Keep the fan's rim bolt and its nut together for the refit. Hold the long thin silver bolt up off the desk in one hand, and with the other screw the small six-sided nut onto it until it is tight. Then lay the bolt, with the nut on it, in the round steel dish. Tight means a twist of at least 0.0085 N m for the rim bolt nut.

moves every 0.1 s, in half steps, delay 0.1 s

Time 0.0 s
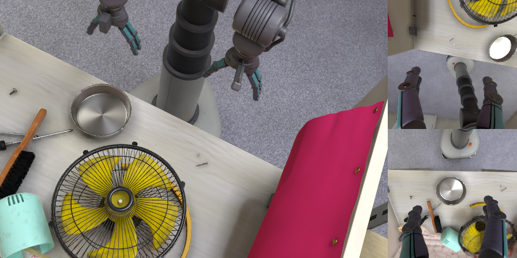C563 R478667378500600500594500466083t500450596i508549597m492549597e465597425 L533653349500600500406500534083t500550596i508451597m492451597e559594396

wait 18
R502500499499502498500 L500502500
R506508492495512494500t500504500i500496500m500496500 L500516497500508500500t500496500i500504500m500504500
R511516488491524489500t500507500i500493500m500493500 L500534494500516500500t500493500i500507500m500507500
R514520486488530486500t500510497i500490497m500490497 L499554490500522500500t500490497i500510497m500510497
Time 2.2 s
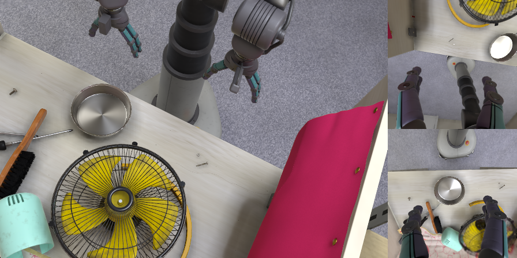C563 R479668377504600496591495458080t500454596i508545597m492545597e465597424 L533657349500600500408500539080t500546596i508455597m492455597e559595394

R514520483490532485500t500511493i500490493m500490493 L497570487500528500500t500489493i500511493m500511493
R514520483491532484500t500509492i500489491m500489491 L497580484500534500500t500491492i500511491m500511491
R516518484490532482500t500508491i500490490m500490490 L497584484500536500500t500491490i500510490m500510490
R517516486492532481500t500508493i500490493m500490493 L498584486500536500500t500491493i500510493m500510493
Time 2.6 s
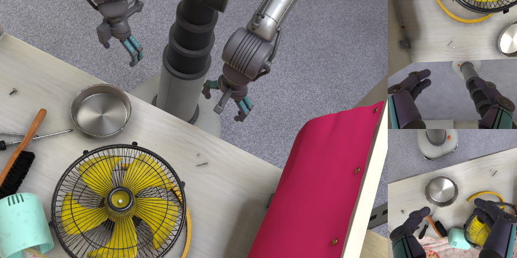C563 R483673373514598486576480438053t500466589i508531589m492531589e465598422 L532674345500600500420500560053t500534588i508469589m492469589e557601385

R517516489493530480500t500510495i500490496m500490496 L500584484500536500500t500490496i500510496m500510496
R515516487493528480500t500509498i500490499m500490499 L499586483498536501500t500491499i500510499m500510499
R515514487495528478500t500509499i500490499m500490499 L497586484498536501500t500491500i500511500m500511500
R517512489496528477500t500509500i500490500m500490500 L498584486500534500500t500493500
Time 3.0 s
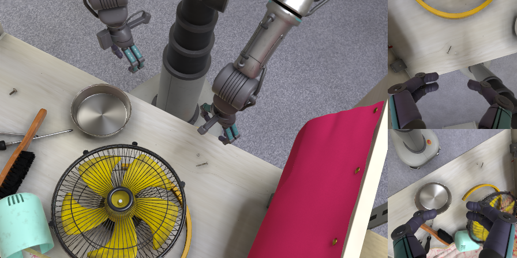C563 R487676370525594478557467425031t500477584i508519585m492519585e463601420 L532693342500600500439500579030t500523584i508481585m492481585e555612375

R516512491498528476500t500509500i500495500m500495500 L498582486500534500500t500492500
R515512490499528474500t500507500i500495500m500495500 L498576486500532500500t500497499i500502499m500502499
R515510490499526474500t500500499i500498499m500498499 L500568487500528500500t500495496i500508496m500508496e501558473
R516510491499526474500t500503497i500491496m500491496 L499556490500522500500t500503500i500502500m500502500
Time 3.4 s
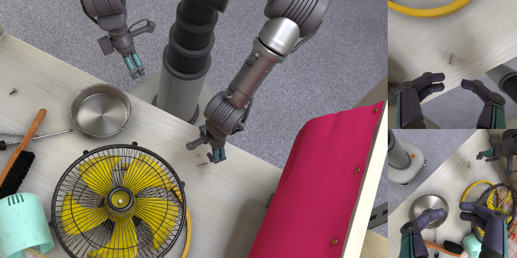C563 R490679367537588470533458416016t500485584i508513585m492513585e458604419 L532709339500600500460500592018t500516583i508487584m492487584e554625368

R516510491501526473500t500498500i500499500m500499500 L499546493500516500500t500500501
R515510493504526473500t500502501 L499534498498510501500t500499501i500499501m500499501
R513508494504524473500t500505499i500498500m500498500 L500526500t500491496i500506497m500506497
R513506494502522472500t500502501i500502501m500502501 L500518500500500500500t500498500i500499500m500499500
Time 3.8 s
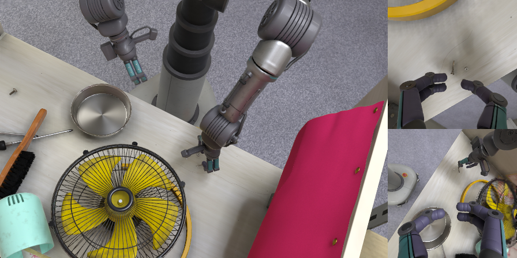C563 R494681365548580463507455411013t500487584i508510584m492510584e453609417 L532718338500600500467500595013t500514583i508489584m492489584e553632366

R513506494504522471500 L500512500t500499501i500499501m500499501
R513506494507522471500t500499501i500502501m500502501 L500506500i500497502m500497502
R512506495507520474500
R507502496504512483500
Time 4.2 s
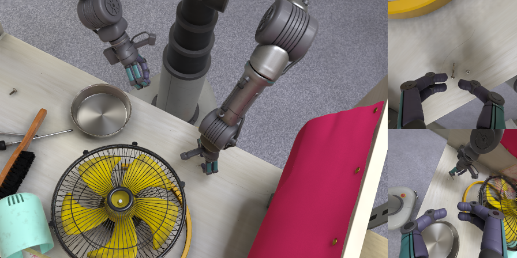C563 R496682364557570458483460410013t500487584i508512585m492512585e446617416 L532720338500600500467500594013t500513584i508488585m492488585e553634366

R503500500500504494500
hold
hold
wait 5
R506502498503510487500 L497512500
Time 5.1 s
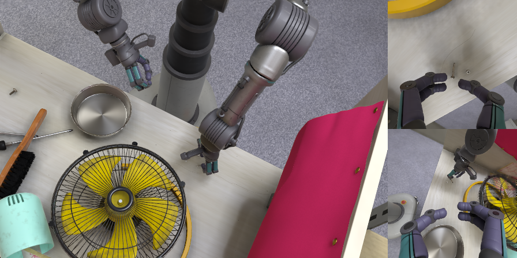C563 R497682364558569457480461410013t500487584i508512585m492512585e445617416 L532720338500600500467500594013t500513584i508488585m492488585e553634366

R512504495507518474500 L493524501500502500500
R512504495508518470500 L493528501
R509504495510518471500 L494528500500502500500
R510504497511518470500 L497524500
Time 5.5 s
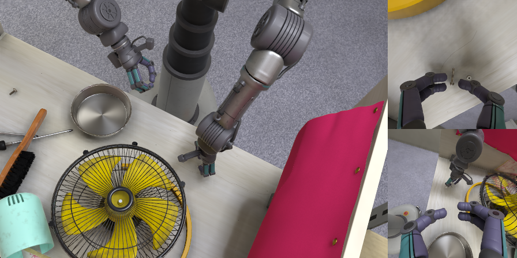C563 R499683363565560453464470412013t500487584i508512585m492512585e440626417 L530725338500600500468500595013t500513584i508488585m492488585e551639365

R510502497510518468500 L498518501
R510502497510518468500 L500512500
R509502498510516471500 L500510500
R506502498506510482500
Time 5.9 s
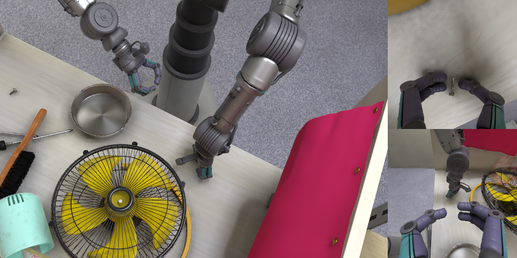C563 R501683362570549449449486415013t500487584i508512585m492512585e436635418 L530728338500600500468500595013t500513584i508488585m492488585e551641365

hold
Li500499501m500499501
hold
Lt500499501i500501501m500501501
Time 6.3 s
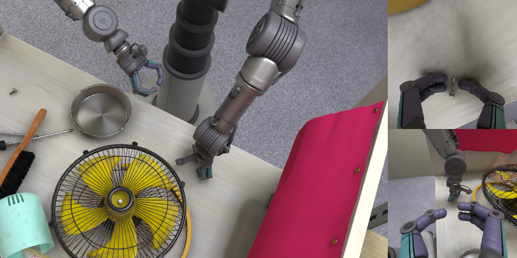C563 R502684362572545447444492418013t500487584i508512585m492512585e435639418 L530728338500600500468500595013t500513583i508488584m492488584e551642365

Lt500495501i500504501m500504501
hold
Li500504501m500504501
Lt500497501i500504501m500504501
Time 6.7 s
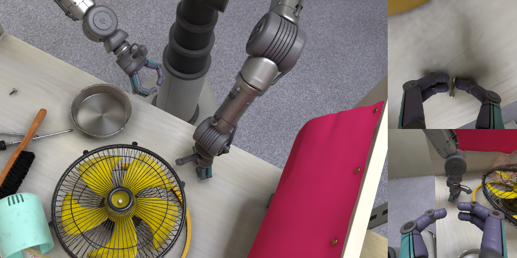C563 R502684362572545447444492418013t500487584i508512585m492512585e435639418 L530728338500600500468500595005t500508583i508491584m492491584e551642365

Li500504501m500504501
Lt500497501i500504501m500504501
Lt500502501i500499501m500502501
Lt500500499i500501500m500500499
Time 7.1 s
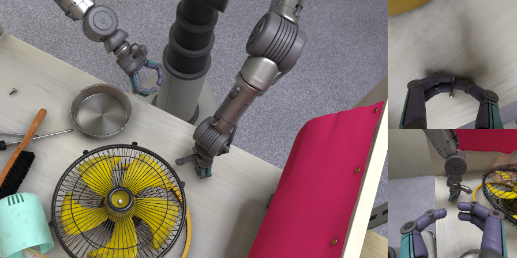C563 R502684362572545447444492418013t500487584i508512585m492512585e435639418 L530728338500600500468500595000t500507584i508495584m492495584e551642365

Lt500498498i500502499m500501499
hold
hold
hold
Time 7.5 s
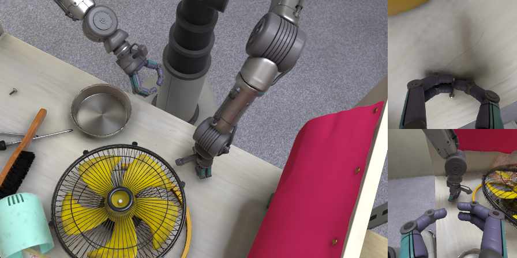C563 R502684362572545447444492418013t500487584i508512585m492512585e435639418 L530728338500600500468500595000t500507582i508495583m492495583e551642365

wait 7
R503500500504506486500 L501502502
R507502499511510473500 L501500502
R506502498513512468500 L501494502
R506500498511512467500 L501488502
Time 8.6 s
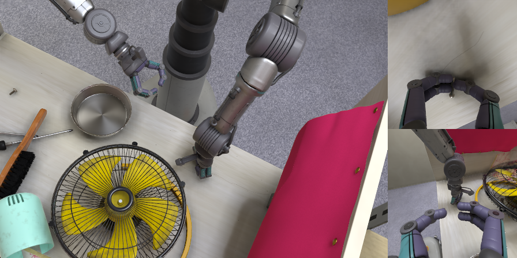C563 R503684361574539445440504420013t500487584i508512585m492512585e433644419 L530728338500600500469500595000t500506582i508495584m492495584e551642365

R507500499513512466500 L500476500i500502499m500502499
R507500499513512468500 L500468500
R504500499507508481500 L500476500
Lt500497499
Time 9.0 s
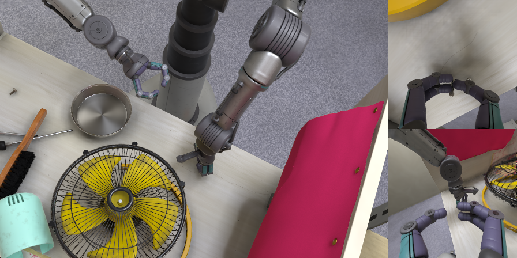C563 R504684361577526442436525427013t500487584i508512585m492512585e432656422 L530723338500600500468500595000t500507583i508495584m492495584e551638366

R500500500
hold
R500500500500500497500 L501496502i500503499
R503500500504504486500 L497484505498498501500
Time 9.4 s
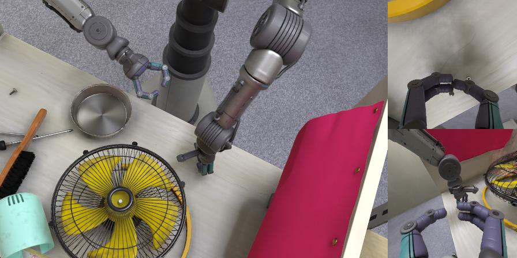C563 R504684361577524441436526427013t500487584i508512585m492512585e432658423 L530722338500600500469500595000t500506583i508495584m492495584e552636366

R506500500509508474500 L492468506497494503500
R506500500513508468500 L486448509497490505500
R503500500514508467500 L482434513496488508500
R503500500513506466500 L477422519495484509500
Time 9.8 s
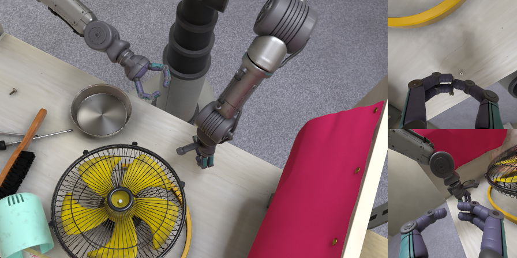C563 R505684361578513438440546434013t500487584i508512585m492512585e433668426 L527712340496600498462501593000t500506583i508495585m492495584e552627368

R504500502513506466500 L471414524495480509500
R504500502513506466500 L465412527495478512500e504430539
R501500502513506466500 L462416529493478514500e503436541
R501502502513504466500 L462420529492478512500e499442545
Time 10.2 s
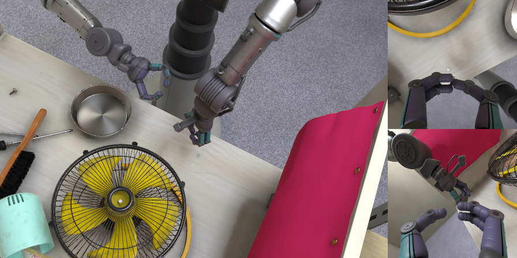C563 R505684361576499436452566442013t500487584i508512585m492512585e437677430 L520693345488599492448501585000t500506583i508495585m492497583e552611377

R503500503513504466500 L463426528493480511500e496450548
R503500503513502466500 L465438527495482509500i500504497m500501500
R501500502513500466500 L466454528495484509500
R500500503512500464500 L469480529498490507500
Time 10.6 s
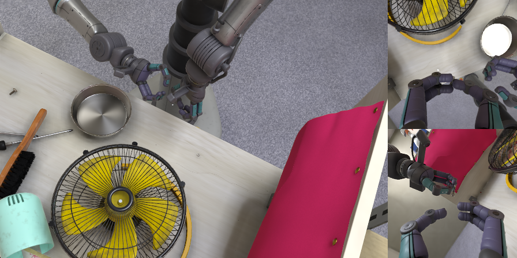C563 R506684361573486434471582450013t500487584i508512585m492512585e440685434 L512680351482597485437500577000t500506583i508495585m492497583e550602387

R500500503512500464500 L472502526
R500502503511500467500 L478512521
R501500504510500468500 L484512516
R500500503506500479500 L489510512
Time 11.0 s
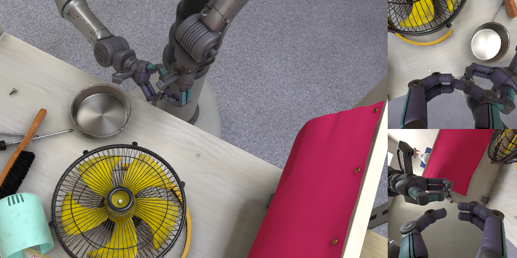C563 R505684362568473432494590458013t500487584i508512585m492512585e445690437 L507681356481597485435500576000t500506584i508495584m492498583e546602389

L492506509
L495504504
hold
hold
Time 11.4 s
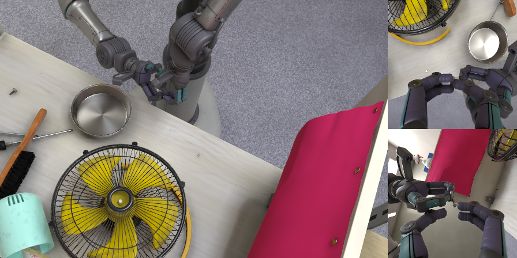C563 R505684362567471432496591458013t500487584i508512585m492512585e445690437 L506682357481597485435500576000t500506584i508495584m492498583e545603390

hold
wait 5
L500498500512500505500
L500498500525500511500
L500500500527502514500
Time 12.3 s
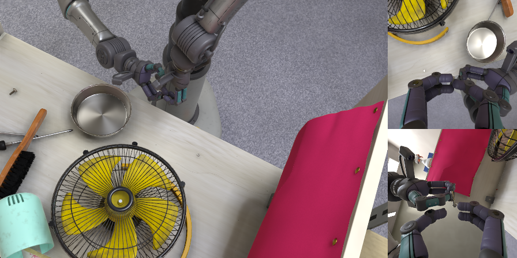C563 R505684362567471432496591458013t500487584i508512585m492512585e445690437 L506682357478597494436490576000t500506584i508495584m492498583e549604385

L500500500528502515500
L500498500530500514500
L500498500530500514500
L500500500528500515500
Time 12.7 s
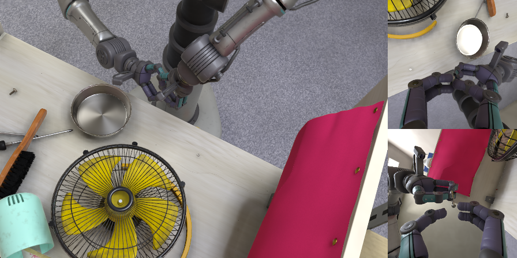C563 R505684362567471432496591458013t500487584i508512585m492512585e445690437 L506682357467593515439467572000t500506584i508495584m492498583e557610377

L501500502527502514500
L500500500529502512500
L500500500530500514500
L500500500530500514500
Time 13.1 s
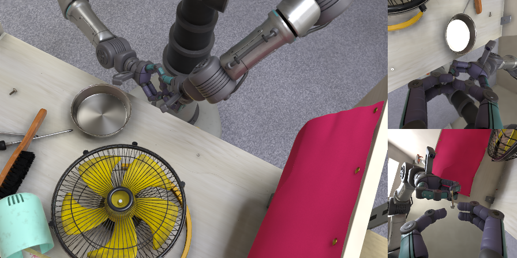C563 R505684362567471432496591458013t500487584i508512585m492512585e445690437 L505682358458584535444446562000t500506584i508495584m492498583e562617370

L500500500527502514500
L500500500516502507500
L500498500505500503500
hold
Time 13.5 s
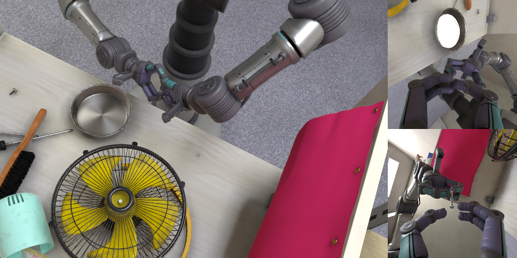C563 R505684362567471432496591458013t500487584i508512585m492512585e445690437 L505682358453576545448435555000t500506584i508495584m492498583e564622368

hold
hold
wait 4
R508496494500498500500
R513492487500494500500
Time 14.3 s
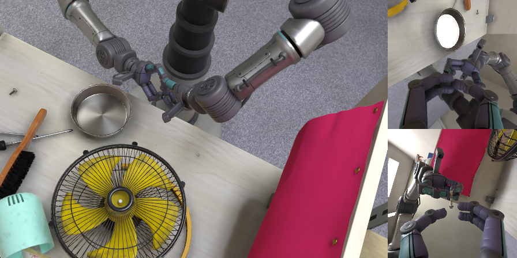C563 R506683362568471432497591458013t500487584i508512585m492512585e445690436 L505682358453576545448435555000t500506584i508495584m492498583e564622368

R513494487
R512496490
R509496492
R508496494
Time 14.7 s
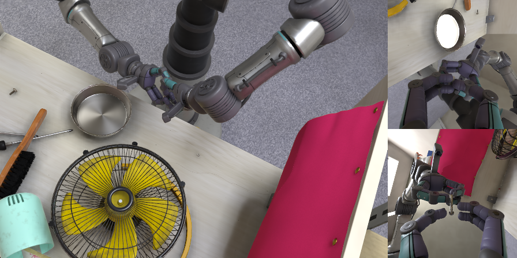C563 R508682359569472433497591458013t500487584i508512585m492512585e447690432 L505682358453576545448435555000t500506584i508495584m492498583e564622368

hold
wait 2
Rt500504500i500496500m500496500
Rt500506500i500495500m500495500
Ri500495500m500495500
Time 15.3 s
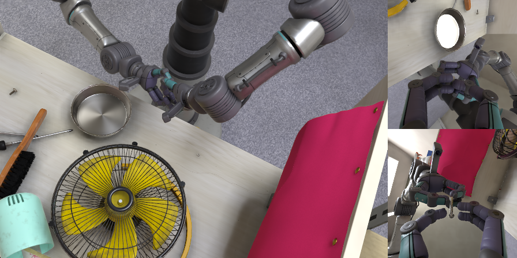C563 R509682359569471433497591458010t500489584i508510585m492510585e447690432 L505682358453576545448435555000t500506584i508495584m492498583e564622368

Rt500504500i500495500m500495500
Rt500503500i500495500m500495500
Rt500499500m500499500
Rt500501498i500499498m500498498
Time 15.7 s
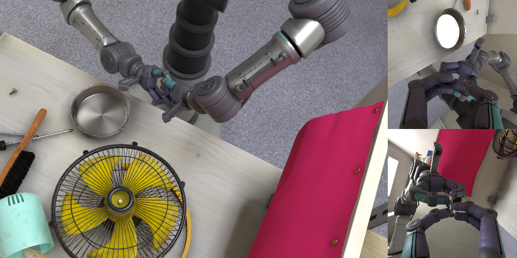C563 R509682359569472433497591458001t500493585i508505586m492506586e447690432 L505682358453576545448435555000t500506584i508495584m492498582e564622368

Rt500503496i500498497m500497497
Rt500505496i500497497
Rt500505497i500496498m500496498
hold
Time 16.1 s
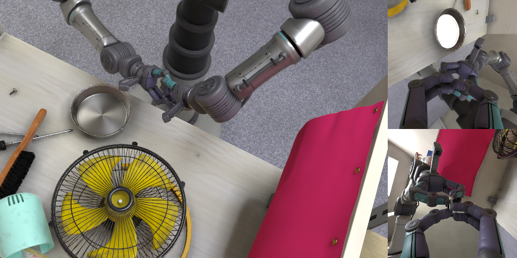C563 R509682359569471433497591458001t500493583i508505584m492505584e447690432 L505682358453576545448435555000t500506584i508495584m492498583e564622368

Ri500497499
hold
Rt500508495i500494497m500493496 Lt500499499i500502498
Rt500511491i500491494m500490493 Lt500501500i500501500
Rm500489493 Li500499500m500499500
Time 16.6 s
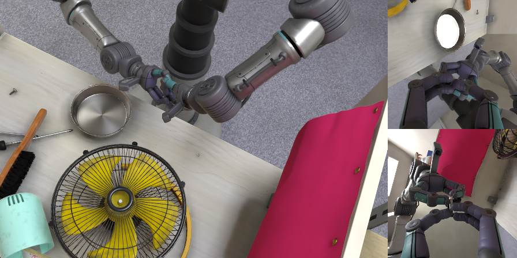C563 R509682359569471433497591458000t500493583i508504584m492506585e447690432 L505682358453576545448435555000t500506583i508495584m492498583e564622368

Rt500512490i500490493m500488492 Lt500501500
Rt500512491i500490494 Lt500501500i500498500m500498500
Lt500502500i500498500m500497500
Lt500505500i500494500m500493501
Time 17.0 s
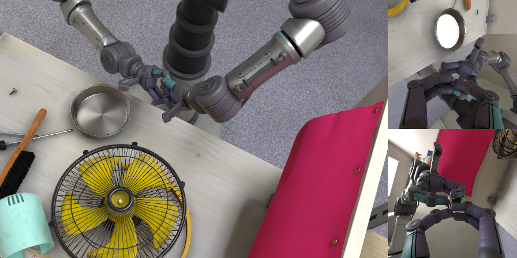C563 R509682359569471433497591458000t500494583i508504585m492506585e447690432 L505682358453576545448435555001t500507584i508494584m492497582e564622368

Lt500505500i500494500m500490502
Lt500504500m500489502
Lm500494502
Lm500498501
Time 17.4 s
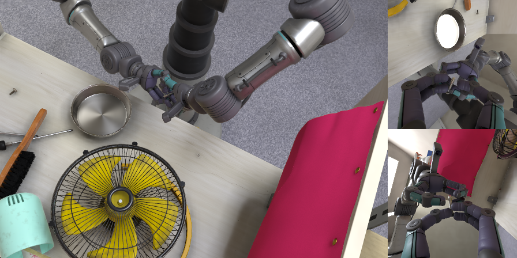C563 R509682359569471433497591458000t500494584i508504585m492506585e447690432 L505682358453576545448435555013t500512584i508489584m492487584e564622368

Li500499501m500501501
L500496497499500498500
L504488489497502497500
L513482481493506495500
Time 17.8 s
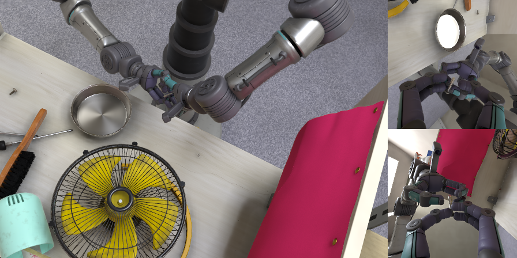C563 R509682359569471433497591458000t500494584i508504585m492506585e447690432 L505681357454576545447436556014t500513584i508488585m492487585e564622368

L527478473488510492500
L545490470483512489500
L568512472478516487500
R500500500498502507500 L576530475476520487500e531496500
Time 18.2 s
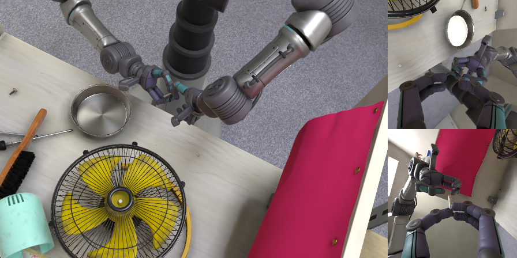C563 R509682359569471433497591458000t500494584i508504585m492506585e447690432 L513679351462584540448445566014t500513584i508487585m492487585e565619369

R499500498491504521500 L571544479474520485500
R496500498486506530500 L555558485476518484500
R497500500484506534500 L536572490475520482500
R497500500484506534500 L522582495473520483500
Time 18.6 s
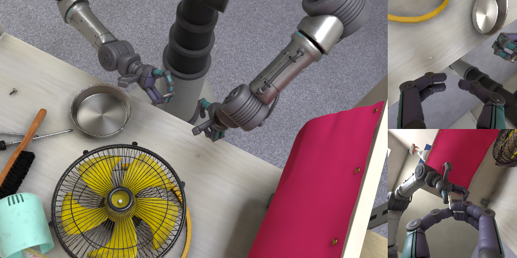C563 R509682358571479433478584451000t500494584i508504585m492506585e445688432 L528692347480595526455468583014t500513584i508487585m492487585e568620368

R497500500484506534500 L513586497474518485500
R497498500483504533500 L507584499478516487500
R497500500483504533500 L506574500481516487500
R497500500484506534500 L506562500483514489500
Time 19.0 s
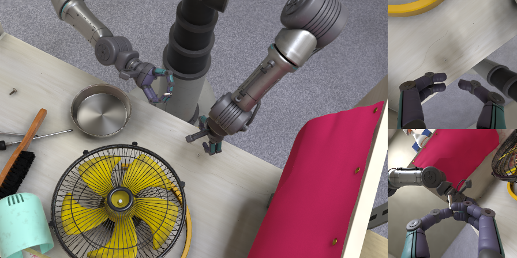C563 R508683358573489432457569443000t500494584i508504585m492506586e442685431 L530710346493599511464487592014t500513584i508487585m492487585e559626367

R497500500484506534500m500487490 L503552500485510492500
R497500500484506534500 L503542500489508493500
R497500500484506531500 L503530500491506495500
R497500500484506531500 L503520500495504497500
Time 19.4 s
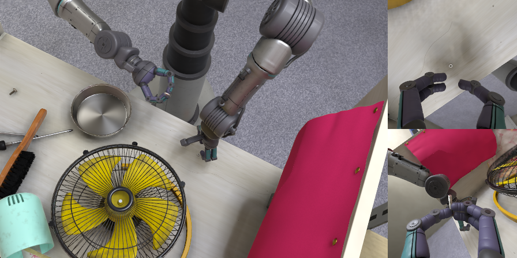C563 R507683358571498430440552438000t500494584i508504585m492506585e440682430 L531719346498600503470496595014t500513584i508487585m492487585e554630367

R497500500484506534500 L503516500496504498500
R499500498484506534500 L500510500496502498500
R499500498484506534500
R498500501488504526500
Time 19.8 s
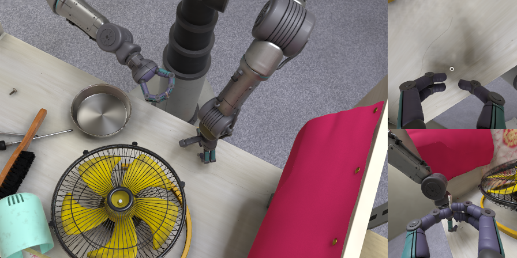C563 R507683357566508426426524437000t500494584i508504585m492506585e438678428 L531722346500600500472500596014t500513584i508487585m492487585e551632367

hold
hold
R500500500500500500500
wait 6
R500500500493502514500 L499512498
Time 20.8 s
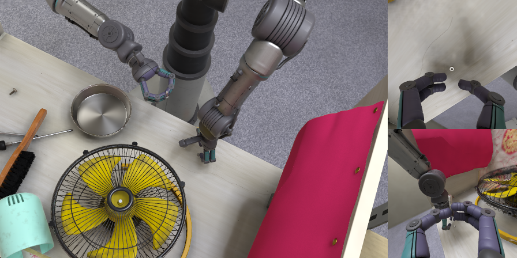C563 R506683358566510425425518437000t500494584i508504585m492506585e438678428 L531722346500600500471500596014t500513584i508487585m492487585e551632367

R499500498486506527500 L497524497
R497500500484506534500 L497524497
R498500501484506534500 L499518498
R498500501484506534500 L500514500
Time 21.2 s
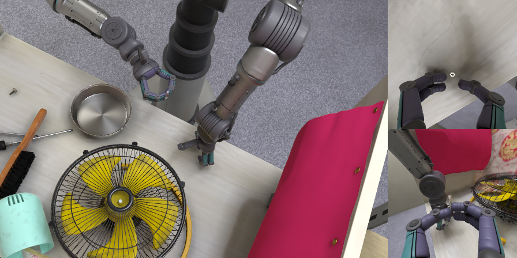C563 R506684357561514422421501438000t500494584i508504585m492506585e437676427 L531726345500600500471500596014t500513584i508487585m492487585e550635366

R499500498484506531500 L500512500
R499500498490504519500
Lt500501501
Li500499501
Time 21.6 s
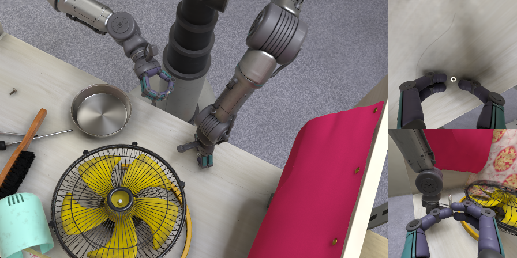C563 R506684357555518418421478443000t500494584i508504585m492506585e437674425 L531728345500600500471500596014t500513583i508488584m492488584e550637366

Lm500499501
Lt500499501i500501501m500501501
Lt500496501i500504501m500504501
hold
Lt500496501i500504501m500504501
Lt500497501i500505501m500504501
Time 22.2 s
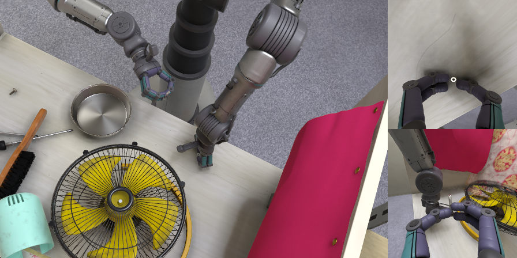C563 R506684357554518418421478443000t500494584i508504585m492506585e437674425 L531728345500600500471500596006t500509583i508492584m492491584e550637366

Lt500497501m500504501
Li500505500m500504500
Lt500502500i500499500m500505500
L501506502t500500499i500502499m500500499
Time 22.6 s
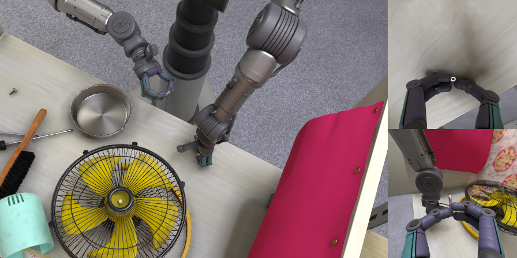C563 R506684357554518418421478443000t500494584i508504585m492506585e437674425 L531728345500600499471500596002t500508584i508493585m492496585e550637366

Lt500498498i500503499m500500499
hold
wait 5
Rt500512491m500487489
hold
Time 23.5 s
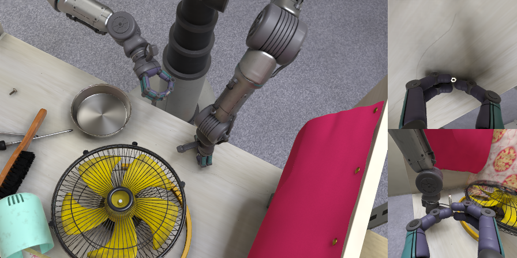C563 R506684357554518418421478443000t500494584i508504585m492506585e437674425 L531728345500600499471500596002t500508583i508493584m492496583e550637366

hold
hold
hold
hold
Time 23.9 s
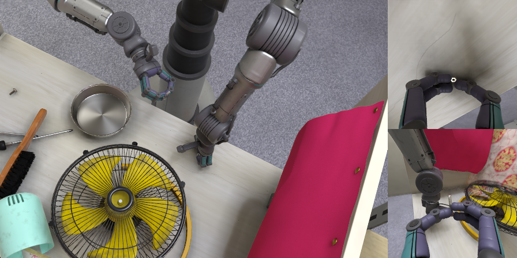C563 R506684357554518418421478443000t500494584i508504585m492505585e437674425 L531728345500600499471500596002t500508583i508493584m492496583e550637366

hold
L501502502
L501500502
L500498503
L500494503
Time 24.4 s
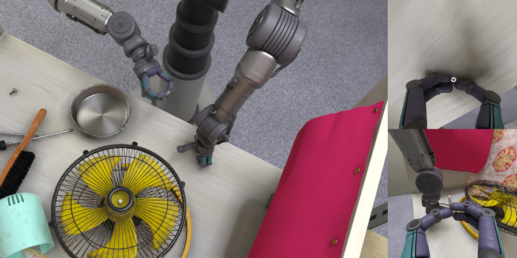C563 R506684357554518418421478443000t500494584i508504585m492505585e437674425 L531728345500600500471500596002t500508583i508493584m492496583e550637366

L501490502m500501500
L500482500
L500476500i500504498
L501482502
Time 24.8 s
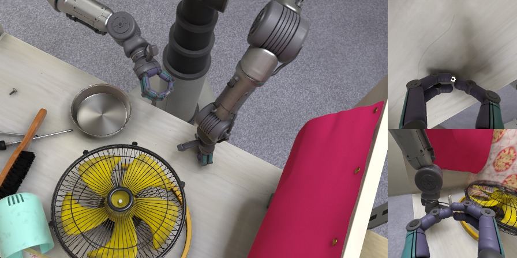C563 R506684357554518418421478443000t500493584i508504585m492505585e437674425 L531725345500600500471500596001t500508583i508493585m492497583e550634367

Lt500498500
hold
Lt500497499
L500498500
